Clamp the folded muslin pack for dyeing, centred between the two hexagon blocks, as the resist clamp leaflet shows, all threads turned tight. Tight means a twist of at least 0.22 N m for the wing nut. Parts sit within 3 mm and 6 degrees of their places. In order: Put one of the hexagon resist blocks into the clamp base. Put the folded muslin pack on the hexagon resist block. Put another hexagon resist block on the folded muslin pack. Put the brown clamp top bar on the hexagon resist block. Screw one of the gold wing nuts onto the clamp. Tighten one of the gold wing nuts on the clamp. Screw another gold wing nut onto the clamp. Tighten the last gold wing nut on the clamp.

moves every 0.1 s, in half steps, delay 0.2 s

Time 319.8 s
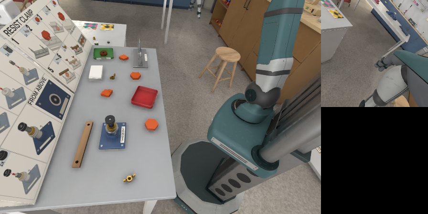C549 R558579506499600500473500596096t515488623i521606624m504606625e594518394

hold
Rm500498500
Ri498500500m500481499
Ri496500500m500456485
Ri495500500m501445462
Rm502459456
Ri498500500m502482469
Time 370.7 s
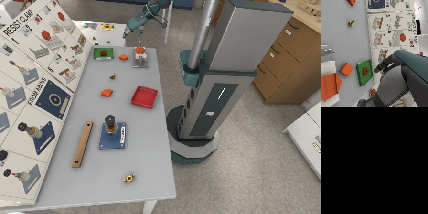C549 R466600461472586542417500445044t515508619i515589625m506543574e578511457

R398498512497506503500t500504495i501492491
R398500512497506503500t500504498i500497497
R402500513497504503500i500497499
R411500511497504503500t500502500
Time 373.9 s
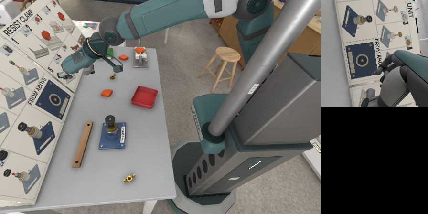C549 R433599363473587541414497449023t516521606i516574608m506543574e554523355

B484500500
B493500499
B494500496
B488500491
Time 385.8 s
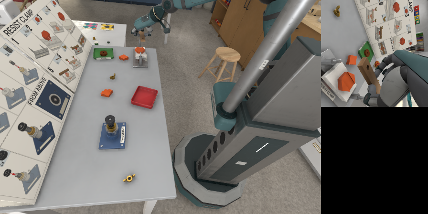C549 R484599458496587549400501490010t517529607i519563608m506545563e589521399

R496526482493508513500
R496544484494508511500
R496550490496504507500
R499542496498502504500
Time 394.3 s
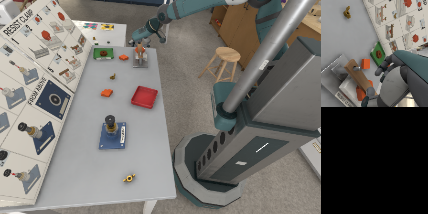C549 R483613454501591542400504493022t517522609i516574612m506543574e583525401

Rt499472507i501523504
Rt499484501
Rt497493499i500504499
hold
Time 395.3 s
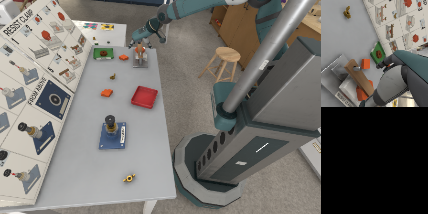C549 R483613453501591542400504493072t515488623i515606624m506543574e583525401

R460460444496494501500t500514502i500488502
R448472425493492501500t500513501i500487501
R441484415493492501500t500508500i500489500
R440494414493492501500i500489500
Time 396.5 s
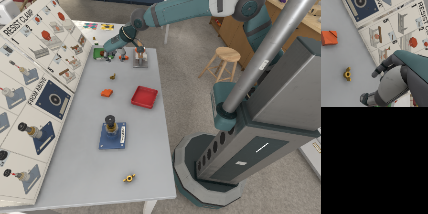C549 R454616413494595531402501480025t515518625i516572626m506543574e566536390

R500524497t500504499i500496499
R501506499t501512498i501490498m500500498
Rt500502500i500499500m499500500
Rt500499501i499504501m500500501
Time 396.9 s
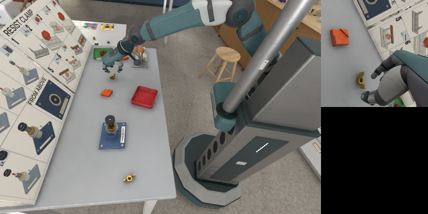C549 R453624411494595530402500479019t515522624i516568625m506544574e564539390

R499500499i499507501m500500501
R499504496t500499500
R496506493
R496508493500498500500
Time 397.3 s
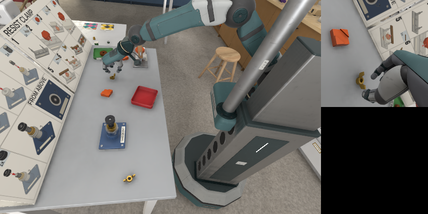C549 R453624411494595530402500479019t515523625i515570625m506544574e564539390

R496508493
R496508493
R496508493
R499510496
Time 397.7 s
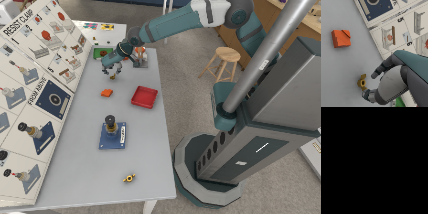C549 R452626410493595530402500478019t515524624i515570625m506544574e563540390

R501512499
R501512499
R500512500
R500510500t500505500i500495500
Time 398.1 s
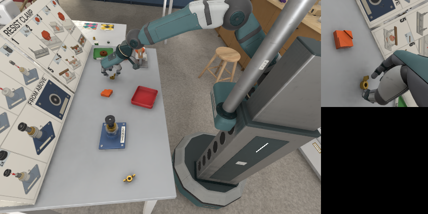C549 R452628409493595530402500478019t515524624i515570625m506544574e562541390

R500510500
R500508500t500505500i500495500
Rt500504500i500495500
Rt500504500i500495500
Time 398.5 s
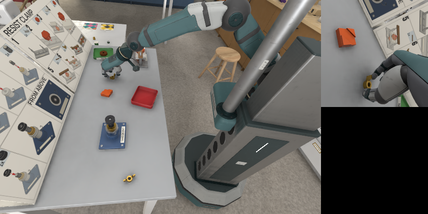C549 R452631409493595530402500478013t515528624i515566625m506544574e561542390

Ri500495500
Rt499504500i500495500
Rt500501500i500498500
Rt500504498i501495498m500500499
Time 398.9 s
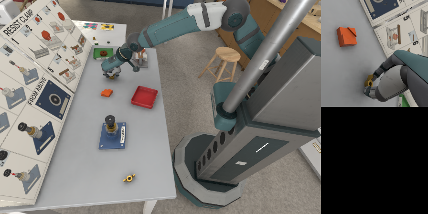C549 R451631409493595530402500478007t515531624i515562626m506544574e561542390

R500490500t501508497i502492497m500500497
R501464501t501511497i502490497
R503434503i501491497m500500497
R505410509500502503500m500500497
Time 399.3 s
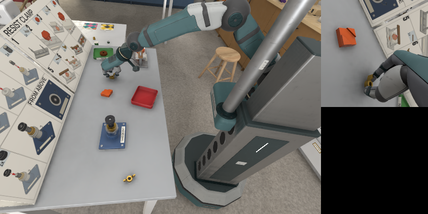C549 R452628409493595530402500478005t515532624i516560625m506544572e562541390

R508400517500504506500m500500497
R515402533501506510500m500500497
R524414552503508511500
R532438571505512517500m500500497
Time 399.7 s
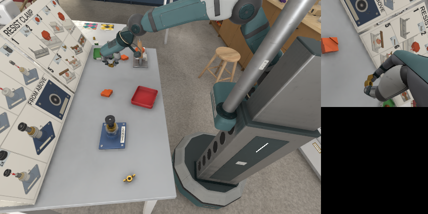C549 R453609413490595531402496480005t515532624i516560625m506544568e569533390

R540462586505516520500
R544484596505518520500m500500497
R544496599505518517500
R543500600504518510500
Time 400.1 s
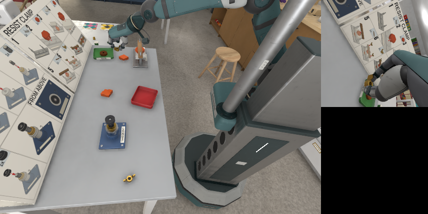C549 R460600429481592535402483490005t515532624i516560625m507544565e579526393

R543500603503518503500m500501498
R543500603499518496500
R541500604496518490500
R540500603493518484500
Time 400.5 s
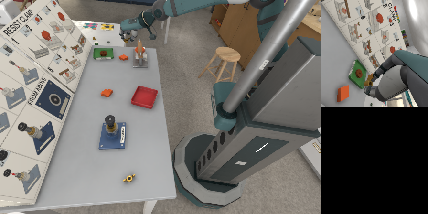C549 R469600450483591538402480503005t515532624i516560625m507545563e582525399

R539506601491518479500
R536516598488516478500
R532528586491514481500
R524540557495508489500
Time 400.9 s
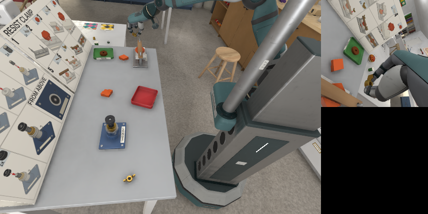C549 R477601470500594533401494516005t515532624i516560625m507545563e580530407

R513538529497504494500
R507522510
hold
R501500501
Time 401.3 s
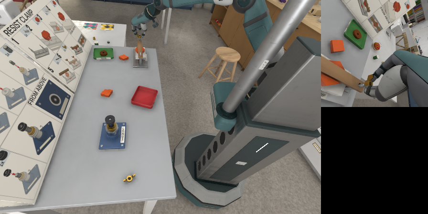C549 R481608477506595530402500520005t515532624i516560625m507545563e577534412

hold
R499500501499502501500
R500500503493508501500
R498504504490510501500
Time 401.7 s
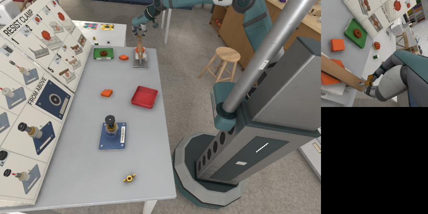C549 R481608478506595530402500520005t515532624i516560625m507545563e577534412

R500508503
R500510500499502501500
R501510499
R500512500
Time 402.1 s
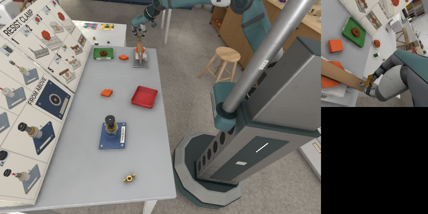C549 R480610478507596526403500525005t515532624i516560625m507545563e577535413

hold
hold
hold
R501500501496506501500
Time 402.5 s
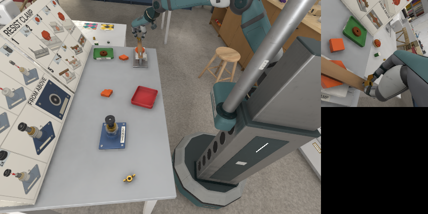C549 R480612478507596526403500525005t515532624i516560625m507545563e576535413

R501500501490514504500
R500500503484522507500
R501498504481526507500
R501498504483528508500
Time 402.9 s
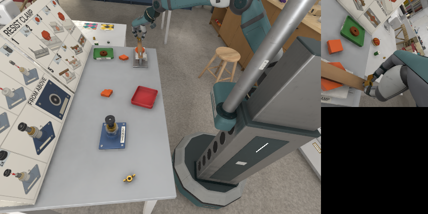C549 R480612478506598519406500534005t515532624i516560625m507545563e576536414

R503498503481528509500
R503500503483528511500
R501500504483528511500
R503500503483528511500
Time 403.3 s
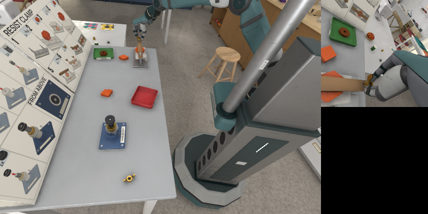C549 R481612478502600505415499552005t515533624i516560625m507545563e576536415

R503498503484528512500
R503498503486528514500
R504500502486528514500
R504500502486526514500t502509497
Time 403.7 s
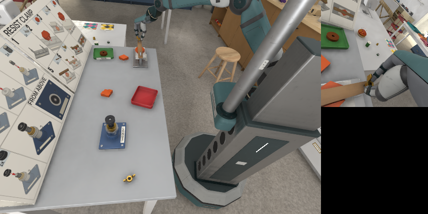C549 R481612478493600493427499568005t515533624i516560625m507545563e577536415

R504500502488524514500
R504500502491520511500
R503502500494514508500
R500506500497508506500
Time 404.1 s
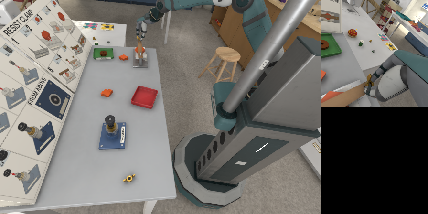C549 R481612479482597487440500580005t515533624i516560625m507545563e579534415

R500510500
R500508500
hold
hold
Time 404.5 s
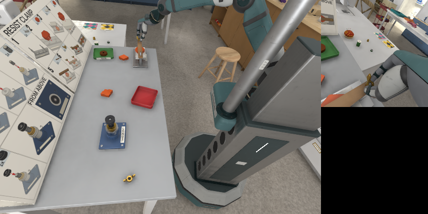C549 R481613479479597486443499582005t516532624i516560625m507545563e579534415

Rt501507498i501494498
Rt500502499i500498499
Rt500499500i500501500
R500496500t500499500i500501500
R500478497500498497500t500497500i500503500
R502460493504492496500t500494500i500507500m500500501
R505464485509484492500t500489500i500512500m500499505
R508480479512476489500m500499504
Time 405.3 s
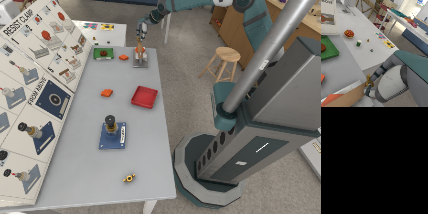C549 R481610478480597486442500581010t516529624i516563625m507545563e580533414

R506494478513472485500m500498508
R508498476513472485500m500499507
R506496478513474488500
R506496478512474489500m500501503
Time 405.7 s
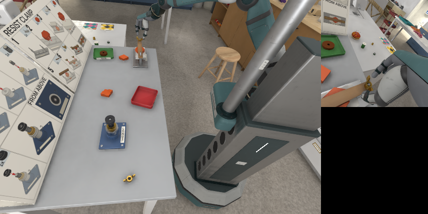C549 R483607474491599492429499570024t516520624i516574625m507543570e581531412

R505498482510480490500
R503500486507486493500
hold
hold
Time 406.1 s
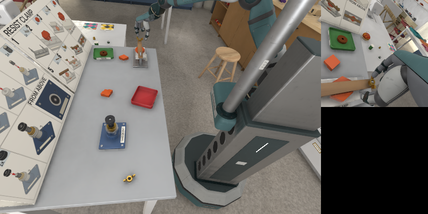C549 R484606471499600499418499557025t516519624i516574625m507544574e581530410

hold
R499512501499500499500
R496522504
R491526508
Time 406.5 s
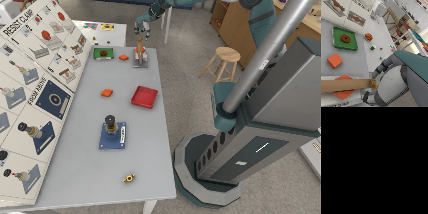C549 R484607470500600500417500556025t516519624i516574625m507544574e581530410

R491522511
R491512517
R494504522500502500500
R499500525500504500500
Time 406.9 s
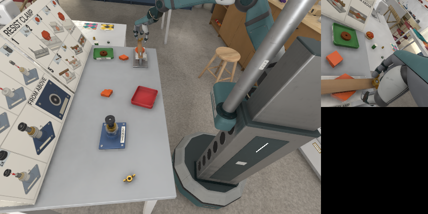C549 R482611473500600500417500556025t516519624i516574625m507544574e578533412

R506500524i499502501
R515500522500504500500i499503501
R519500517500504500500
R525500512500504500500i498503500
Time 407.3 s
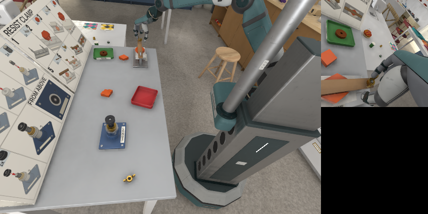C549 R483611477501600500418501558025t516519624i516573626m507544574e578534414

R528500503
R528500495500502500500i499499499
R526500486
R520500481500500500500t499500500i500496499
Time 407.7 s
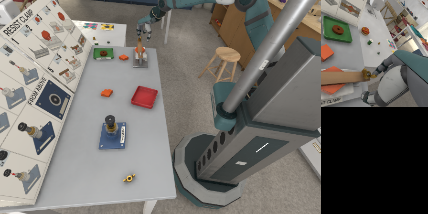C549 R488612478500600500420500559027t516519624i514579626m507544574e581532413

R513498476500498500500i500494500
R503498475500496500500i501493500
R495498474500496500500i501493500
R486500477500496500500i502493500
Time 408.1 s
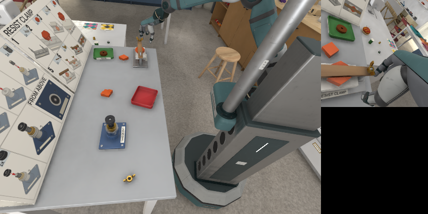C549 R491611474500600500419500559027t515519624i514578625m507544574e583529411

R481500480500496500500i502493499
R473502487499496499500
R472502494499496499500i501499500
R473502504i501502501
